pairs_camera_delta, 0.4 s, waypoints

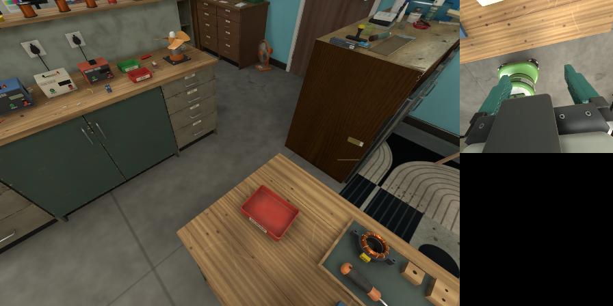R 436 534 -4, 0 67 74, 64 57 -51, 94. Base. Head 50 48. Camera 668, 0 -67 -74

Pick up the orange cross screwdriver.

position x=+0 y=+4 z=+5 rotation rx=+0.1 ry=+0.1 rz=+0.0 | base forward=+0 left=+0 turn_left=+0.0 | head pan=-0.1 tilt=+0.0
